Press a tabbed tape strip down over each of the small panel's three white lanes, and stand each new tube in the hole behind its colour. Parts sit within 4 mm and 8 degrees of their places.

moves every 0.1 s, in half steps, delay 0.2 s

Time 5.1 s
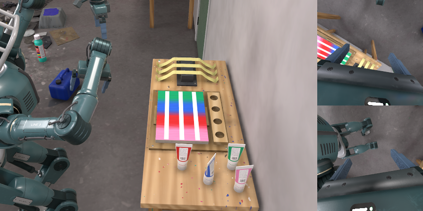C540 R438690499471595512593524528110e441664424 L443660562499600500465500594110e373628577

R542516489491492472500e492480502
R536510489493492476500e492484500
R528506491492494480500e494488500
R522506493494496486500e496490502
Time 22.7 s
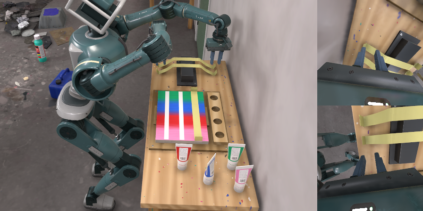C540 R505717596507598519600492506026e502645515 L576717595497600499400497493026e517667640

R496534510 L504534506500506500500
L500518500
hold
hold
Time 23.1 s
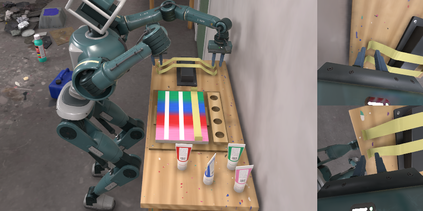C540 R503724602509597520600491496026e502646521 L578725599496600500400496504026e518670642

hold
R500510500e498496506 L500510500
R500522500 L502522500
R500530500 L502532500
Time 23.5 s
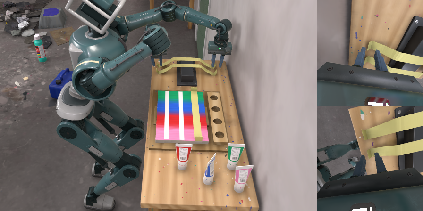C540 R503725602509597521600491497026e502646521 L578725599497600500400497504026e518670642

R500532500 L500534500
R500530500 L498532500
R502524500500500500474 L496526500500500500474
R510514500 L490516500
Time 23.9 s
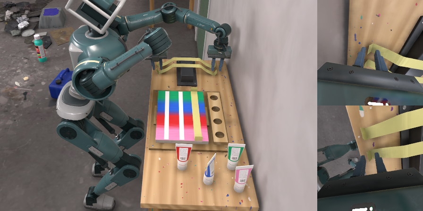C540 R503731602509597521600491497026e503647523 L578732599497600500400497504026e518673643

R516506498 L484506500
R514502498 L488500500
hold
L500502500
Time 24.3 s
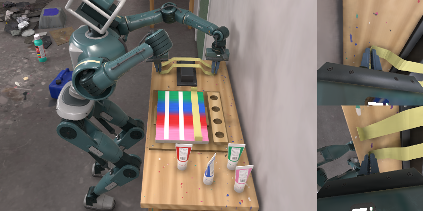C540 R505733602509597521600491496002e504649523 L575734599497600500400497504002e518673645

L502506500
hold
R496504500
hold
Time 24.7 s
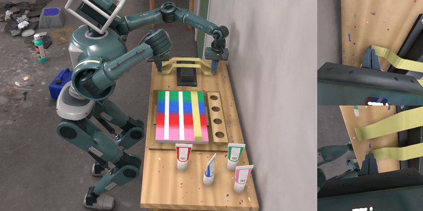C540 R506733602510597521599490497000e504649523 L575733599496600500400496504001e518673645

hold
R488488500500500506500 L504490500
R478466501500500508500 L502468500500500496500e492476502
R468436501500500512500 L498436500500500494500
R462412499500500512500 L492410500500498492500
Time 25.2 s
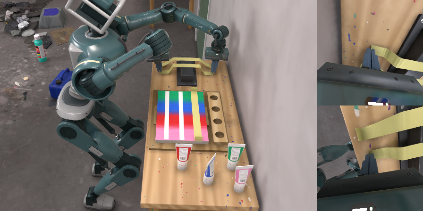C540 R504731602508597521600492497000e503648522 L575732599496600500400496504000e517671645

R466404483500494510500 L490404496500494494500
R475414461500488508500 L488414494500488498500
R486448428500478504500 L490448486498478500500
R494482400500470502500e495514394 L490480482498468500500
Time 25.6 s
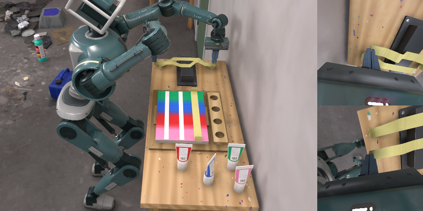C540 R497713600501598521600499500000e501644514 L573714599500600500400500501000e514662645

R503500386502466502500e493528382 L491500478498464500500
R505500384502464502500 L487502476498464500500
R507502384500464502500 L485500476498466500500
R511502386500466502500 L481500476498464500500
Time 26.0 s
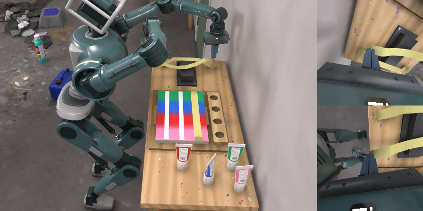C540 R497709579496598520598500521000e499649491 L571710595500600500402500479000e514660643

R515502386500466502500 L477502475498464500500
R517500386500464500500e452550403 L475502473498464500500
R519500386502464500500e444548413 L471500471498464500500
R523500387500464502500e444546423 L467500469498464500500
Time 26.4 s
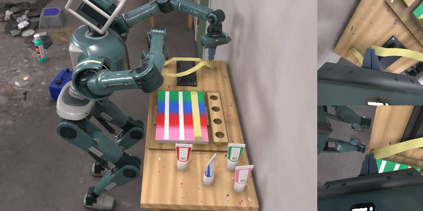C540 R499709555490598518589500546000e491660469 L567710590500600500411500454000e513658642

R527500387500464502500e446546435 L465500467498462500500
R531500389500462502500e447542445 L463500465498462498500e488474492
R533502389500462502500e451538455 L459500461498462498500
R535502391500462502500e457534463 L455500457498462500500
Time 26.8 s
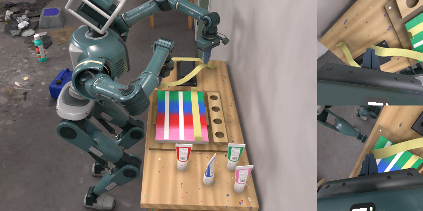C540 R504709531486598515573500568000e480670455 L560710583500600500427500432000e511654641

R539502393500462500500e465528473 L453500455498462500500
R543500397500462500500e474520481 L451500451498460500500
R545500399500460502500e482514488 L447500447498460500500
R544500403500460502500 L447500445498460500500
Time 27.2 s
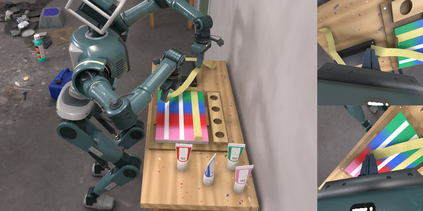C540 R511710508482598510551500586000e472676448 L550710574500600500449500414000e509649637

R546502407500462500500 L445502441498462498500
R548502411500462500500e498496500 L446502437498462498500
R546514417500464500500e506492504 L446514435500462500500
R544526429500466500500 L451526441500466500500
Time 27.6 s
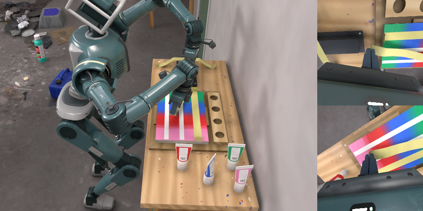C540 R520710488480598505524500597000e470677447 L538710562500600500476500403000e506645629

R529538457498478500500 L467538461498478498500
R514540482498490500500 L486540484498490498500
R504526498 L498526496
R502510500 L500510498
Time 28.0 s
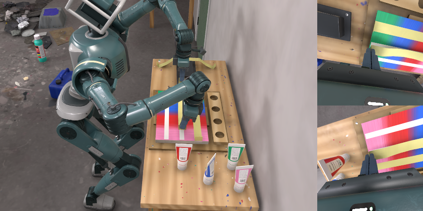C540 R528716475480598501504500600000e471679447 L529716552500600500496500400000e505645622

hold
hold
R498512498 L500512502
R498524496 L500524504
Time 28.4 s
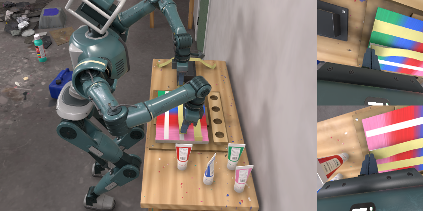C540 R528718475480598501503500600000e471679447 L529719552500600499497499400000e505645622

R496530496 L500532506
R498528498 L500530506
R498526498 L498526504
R500522498500500502500 L500522502502500498500
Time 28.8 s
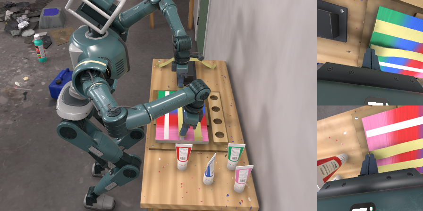C540 R527723474480598501503500600000e470681447 L529724553500600499496499400000e507647622

R500512500 L500514500
hold
hold
R500504500500500500515 L500504500500500500515
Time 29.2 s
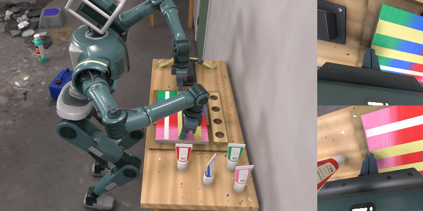C540 R527726474480598501503500600000e470682446 L529727553500600500496500400000e507648621

hold
hold
hold
R500488500500500502511 L500488500500500500511
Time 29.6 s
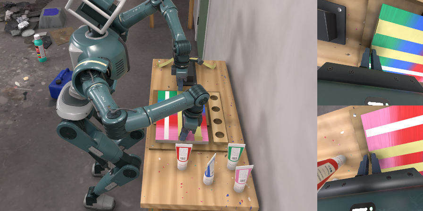C540 R527727474480598500503500600015e470682446 L529727553500600500496500400015e507648621

R500470500 L500470500
R501462522500500492500 L500462480
R503468558498500480500 L499466442
R504492578499500472500e496490500 L498490418
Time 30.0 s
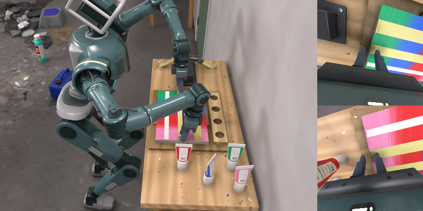C540 R527723474479598501503500600026e470681447 L529724553500600500496500400026e506647621

R506524578501500472500e498498500 L498520418
R505544558500500480500e498508498 L499542444
R501550526e496512496 L503548476
R500542504 L502542496
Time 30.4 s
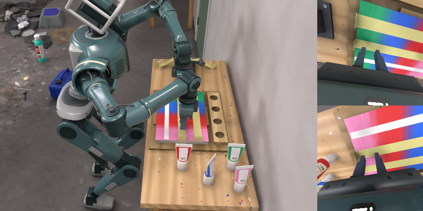C540 R528723489498600500503500600026e470680447 L529724538500600500496500400026e506652606

R500534498 L500534502
R500524498 L500524502
hold
R500526498500500502500
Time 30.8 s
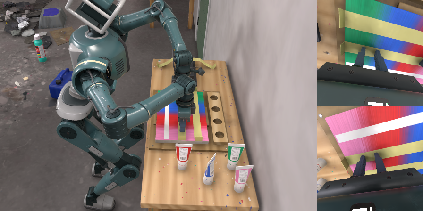C540 R528729491501600500503500600026e469682446 L529730536501600500496500400026e507654605

hold
hold
R500506498 L500506502
R500484500 L500484502
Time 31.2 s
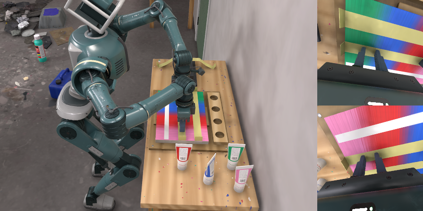C540 R528729491501600500503500600026e469682446 L529730536501600500496500400026e507655605

R498450512500504502500 L504448510500504500500
R491422530500512500500 L511420520498510500500
R484438562500522502500 L525438541498522500500
R482474590502532504500e541470527 L537472557500534500500
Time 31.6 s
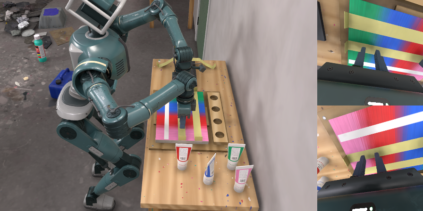C540 R528720494500600500507500600026e471679447 L530721538500600500493500400026e506651608

R479496606502538506500e549472533 L540494567500538500500
R477498609504540504500e551472539 L540498567500538500500
R475498609504538504500 L540500567500538500500
R475500607504538504500 L542500565500538500500
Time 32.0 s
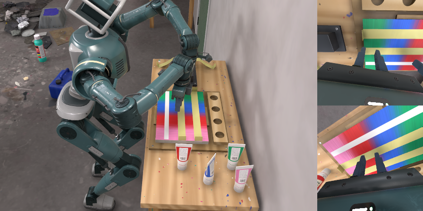C540 R524717514497600502532499595026e481673454 L538717551500600499468499405026e509651620

R477500607504540502500 L542500567500538500500e509508550
R477500607506540502500 L540500567500538500500e507508548
R477498607506538502500 L540500567500538500500e507512546
R479498610506538502500 L540500565500538500500
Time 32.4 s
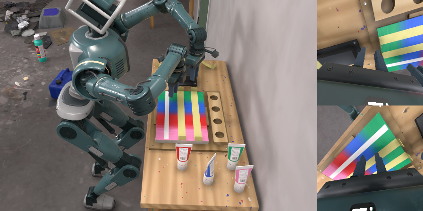C540 R519717537496600506557497582026e492668465 L547717565499600499443499418026e511653631

R479500608506540502500e542472573 L542500565500538500500
R477500607506540502500e536468577 L542498565500538500500
R479500608506540500500e532468581 L540500567500538502500
R479500610506538500500e528472587 L540500567500540500500
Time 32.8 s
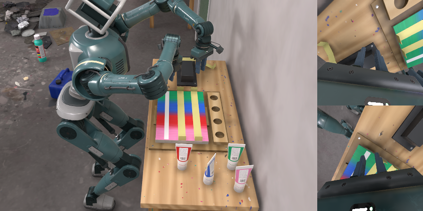C540 R514716560496599511578496563026e501662481 L556716578499600499423498437026e513656640

R479498608508538500500e522474589 L540500567500538500500
R479498610508540498500e516474592 L540500567500538500500
R481498608508540498500e510474596 L540498567500538500500
R481500608506538498500e502474598 L540500565500538500500
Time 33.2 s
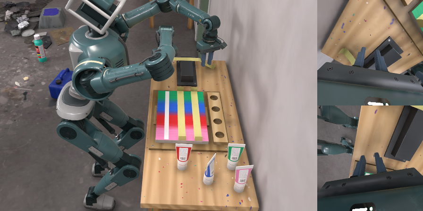C540 R510716583500599516592494539026e506656500 L565716593498600499408497461026e513660647

R481498608506538498500 L540500565502538500500
R479502608506538498500 L540502565502538500500
R482514600506536496500 L538514563500538502500
R486530584506530496500 L535530555500534500500
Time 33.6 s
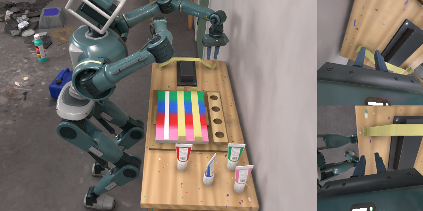C540 R505716606505598519599493512026e505651522 L573716606497600500401497487026e514664651

R493540552504518498500 L521542535500522500500
R497540522502508500500 L510540514
R500526504502502500500 L504526504
hold
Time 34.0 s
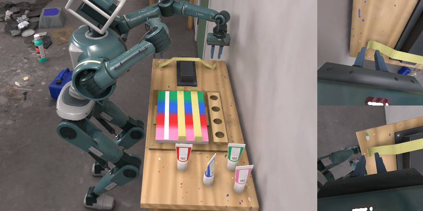C540 R503723618509598520600492496026e504652535 L578724614496600500400496504026e515669652

hold
hold
R500510500 L500510498
R498520500 L500522498
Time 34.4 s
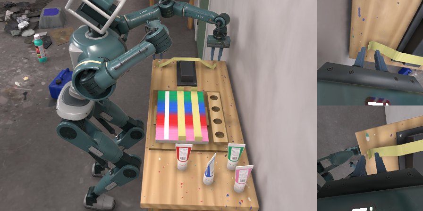C540 R503724618509597520600491496026e504653534 L578725614497600500400497504026e515669653

R498530500 L500532500
R502532498 L500534500
R502530498 L498532500500502500500
R504524500500500500474 L496526500500502500474
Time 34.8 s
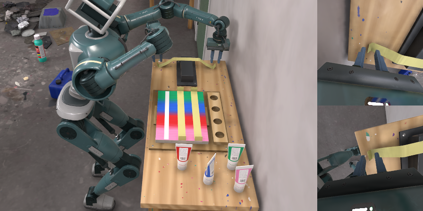C540 R503730618509597520600492497026e505655535 L578730614497600500400497504026e516672653

R510514500 L490516500
R516506500 L484506500
R512500498 L488500502
hold
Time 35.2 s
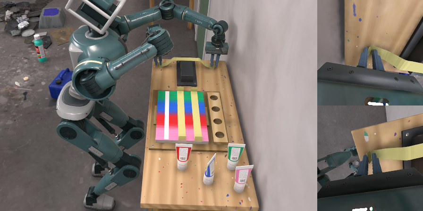C540 R505733618509597520600492497003e506657536 L576734614496600500400497505005e515673655

R498502500
hold
hold
hold
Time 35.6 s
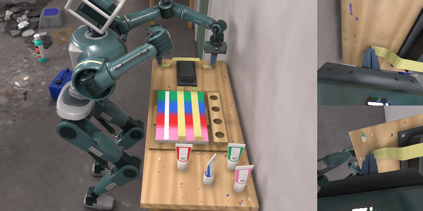C540 R506732618510597521599490497000e506656535 L575733614496600500400496504001e515673656

R488488500500500506500 L502490500
R478468499500500508500 L502470500500500496500
R468438501500500510500 L498438500500500494500
R462414499500500512500e484468486 L492412500500498494500e484452504
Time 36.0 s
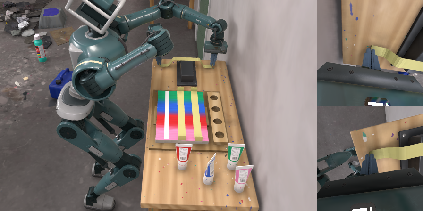C540 R504730618508598521600493497000e506655535 L576731614496600500400496504000e515671656

R464404485500496510500 L488404496500496494500
R471414465500490508500 L486414492500490496500
R480446431500480504500 L482446482500480500500
R486480404500472502500 L483480476500472500500
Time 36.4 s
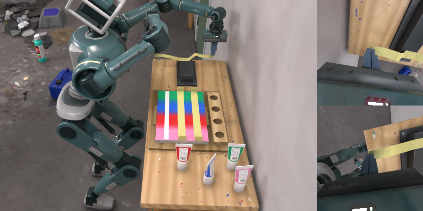C540 R497711615501598521600499500000e503649529 L573712614500600500400500501000e511662656

R491498390500470502500 L481500470500470500500
R493502386500470502500 L479500469498470500500
R495502386500468502500 L475500469498468500500
R497502386500468502500e489528386 L473500469498468500500
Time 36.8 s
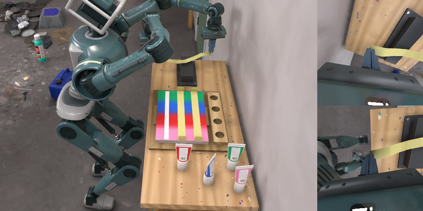C540 R494709593496598520598500521000e505651507 L569710608500600500402500480000e510659655

R499502386500468502500 L471502467498468500500
R501502386500468502500 L469500465498468500500
R503500386500468502500 L465500465498468500500
R507500386500468500500 L463500463498468500500
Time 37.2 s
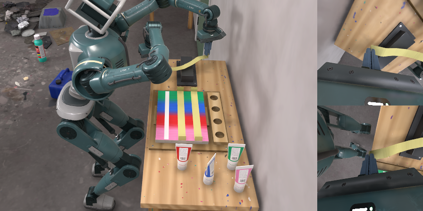C540 R494709569491598519590500544000e501659484 L563710601500600500410500457000e509657654

R509500386500468500500e444544403 L461500461498468500500
R511500386500468502500e436542410 L457500459498466500500e492478488
R513500386500466502500e434544420 L453500457498466500500e488474486
R517502386500466502500e434544430 L451500455498466500500
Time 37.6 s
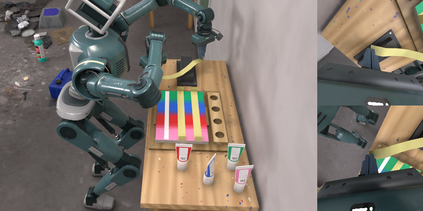C540 R496709544487598516577500564000e490668463 L554710593500600500423500436000e508653653

R519502388500466502500e433540440 L447500451498466500500
R523500389500464502500e435536448 L445500447498464500500
R525500389500464502500e441530461 L441500445498464500500
R527500389500464502500 L439500440498464498500
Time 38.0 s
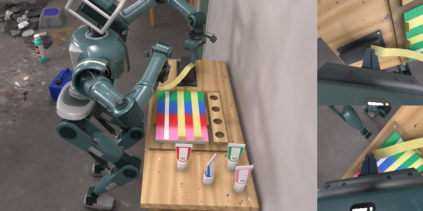C540 R499709521483598512557500582000e476677450 L543710583500600500442500418000e506648648

R529502391500462502500 L436500434498462498500
R531502393500462500500 L434500430498462500500
R531500397500462500500e460498485 L432500428498462500500
R532502401500464500500e464478491 L432502426500462500500
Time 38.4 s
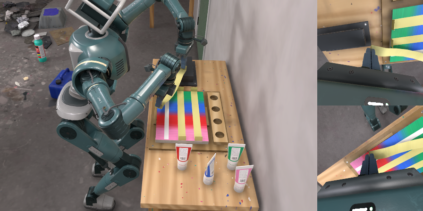C540 R505710497481598507533500595000e466682445 L530710570500600500467500406000e503642639

R532514409500466500500e472484493 L436514426500464500500
R530528421500468500500e484498496 L442528433498468500500
R521538451498480500500 L463538457498480500500
R510538480498492500500 L484538482
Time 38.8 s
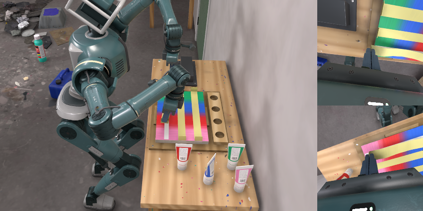C540 R511713478479598502507499600000e459680443 L516713555499600500493500400000e500638626

R504526496 L496526496
L500510500500500498500
hold
L500500500
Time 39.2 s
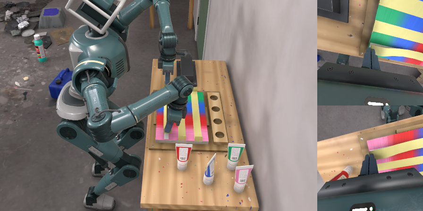C540 R513718475479598501503500600000e459681443 L514719553500600500497500400000e501639623

R500502500500502502500 L500502500
R498510498 L500512502
R496522498 L500522504
R496528498 L502528504
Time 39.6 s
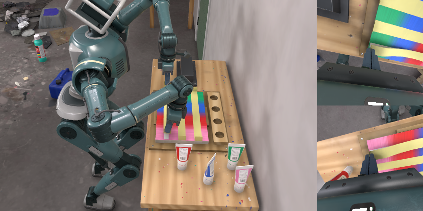C540 R512719475480598501503500600000e458682442 L514719553500600500497500400000e501639623

R496530498 L502530504
R498526496 L500526504
R498522498 L500522502
R498512500 L500512502
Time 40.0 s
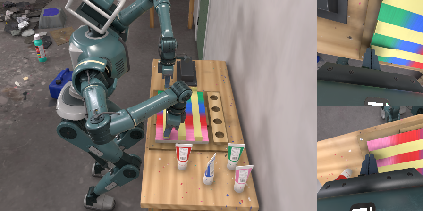C540 R512725475480598501504500600000e457684442 L514725554500600500496500400000e502641622

R500504500
L500500500
hold
R500502500500500502515 L500500500500500500515
hold
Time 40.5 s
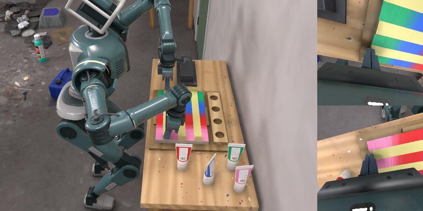C540 R512726475480598501504500600000e457684442 L514727554500600500496500400000e503641622

hold
R500498500500500500500
R500496500500500500511 L502498500500500500511
R500480500 L502482500
